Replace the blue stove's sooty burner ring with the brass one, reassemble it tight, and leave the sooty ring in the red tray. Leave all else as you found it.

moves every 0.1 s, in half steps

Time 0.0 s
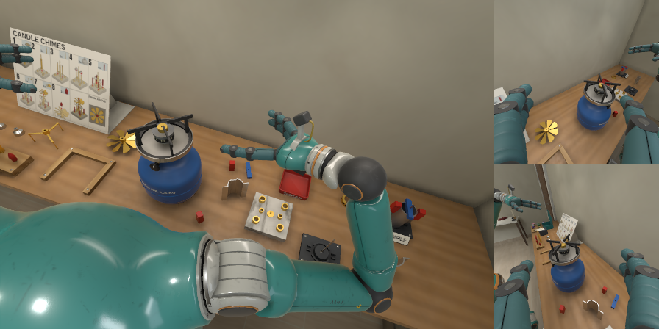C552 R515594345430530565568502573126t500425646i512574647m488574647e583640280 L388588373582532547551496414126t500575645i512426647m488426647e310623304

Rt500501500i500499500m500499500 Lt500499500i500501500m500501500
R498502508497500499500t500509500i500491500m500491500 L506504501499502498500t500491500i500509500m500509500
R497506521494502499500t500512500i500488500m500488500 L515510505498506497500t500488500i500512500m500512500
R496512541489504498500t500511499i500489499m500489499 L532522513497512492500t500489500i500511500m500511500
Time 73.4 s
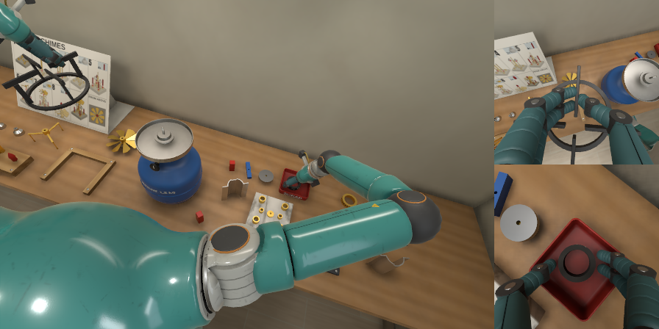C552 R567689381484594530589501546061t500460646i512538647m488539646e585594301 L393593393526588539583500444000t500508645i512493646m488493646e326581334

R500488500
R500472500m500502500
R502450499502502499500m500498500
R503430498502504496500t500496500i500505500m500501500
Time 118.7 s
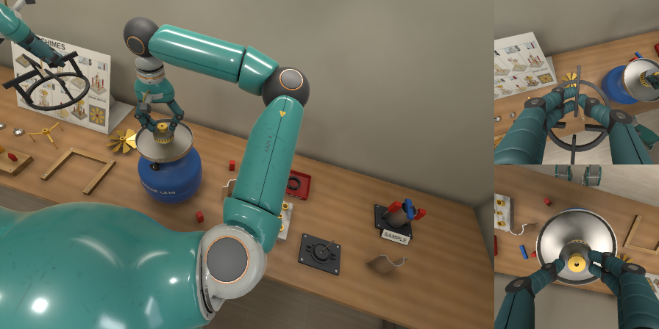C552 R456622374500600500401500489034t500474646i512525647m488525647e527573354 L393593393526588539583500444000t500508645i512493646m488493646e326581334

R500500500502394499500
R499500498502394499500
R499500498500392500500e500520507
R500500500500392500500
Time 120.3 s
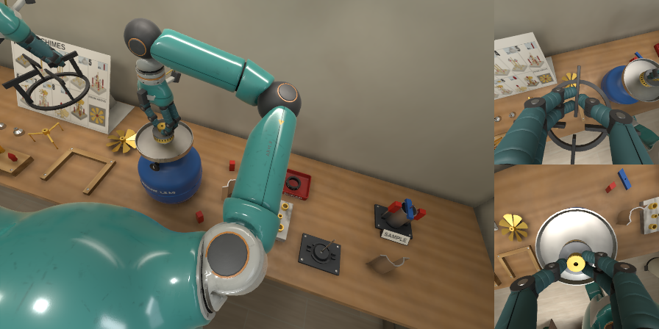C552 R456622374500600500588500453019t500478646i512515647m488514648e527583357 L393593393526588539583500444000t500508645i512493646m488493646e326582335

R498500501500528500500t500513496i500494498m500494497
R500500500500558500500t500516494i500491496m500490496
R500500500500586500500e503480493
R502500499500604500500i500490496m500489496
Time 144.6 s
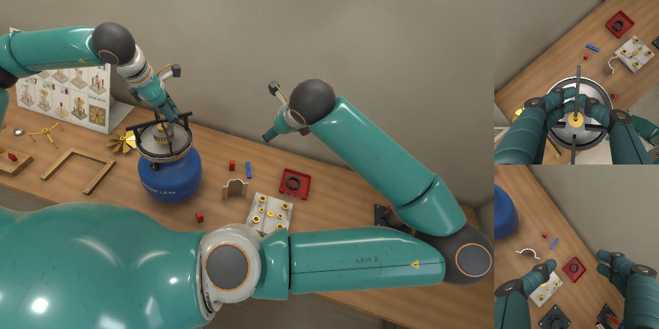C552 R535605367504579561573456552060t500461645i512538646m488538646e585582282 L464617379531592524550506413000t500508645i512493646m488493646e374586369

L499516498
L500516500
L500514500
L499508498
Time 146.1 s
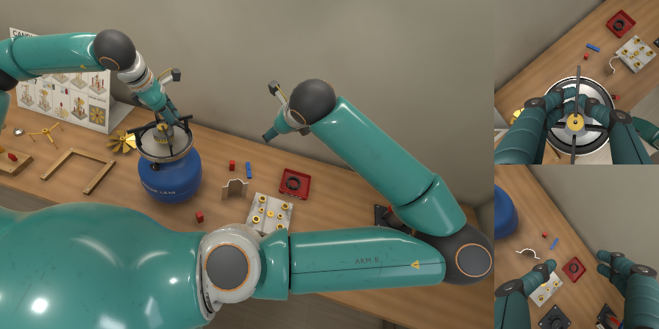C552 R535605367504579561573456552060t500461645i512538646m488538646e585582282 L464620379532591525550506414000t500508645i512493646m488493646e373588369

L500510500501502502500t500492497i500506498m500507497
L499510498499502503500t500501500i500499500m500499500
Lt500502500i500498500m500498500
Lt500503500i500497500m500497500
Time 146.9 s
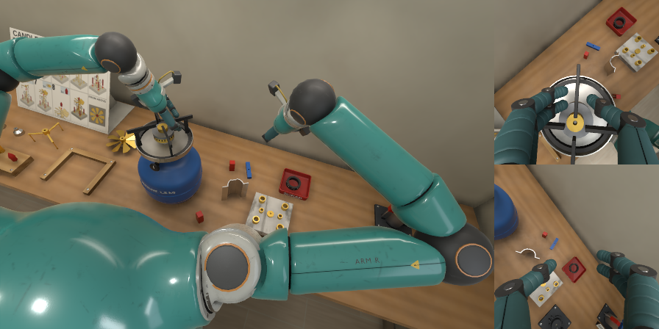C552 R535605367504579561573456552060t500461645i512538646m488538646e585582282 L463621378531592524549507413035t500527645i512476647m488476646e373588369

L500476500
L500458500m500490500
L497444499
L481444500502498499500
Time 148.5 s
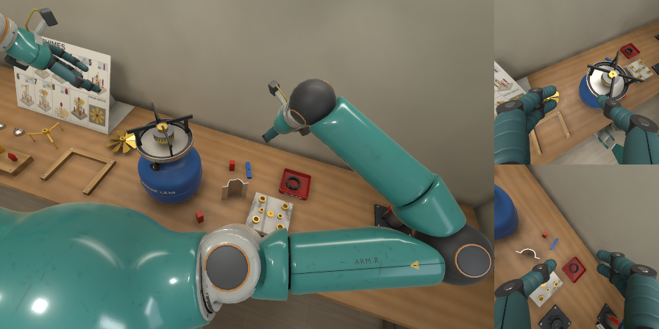C552 R535605367504579562573456552060t500461645i512538646m488538646e585582282 L416593377544579543569501428059t500539645i512462646m488462647e327583337

L496498501
hold
hold
hold
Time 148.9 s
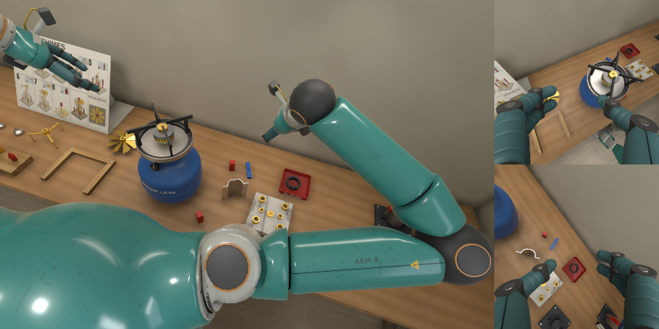C552 R535605367504579561573456552060t500461645i512538646m488538646e585582282 L416593378544579543569501428059t500539645i512462646m488462647e327583336

hold
hold
hold
hold
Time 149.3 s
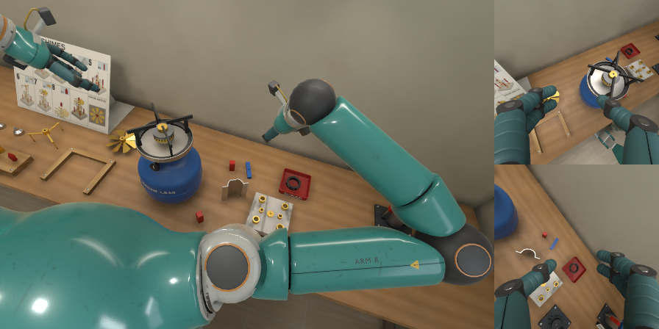C552 R535605367504579561573456552060t500461645i512538646m488538646e585582282 L416593378544579543569501428059t500539645i512462646m488462647e327583336

done
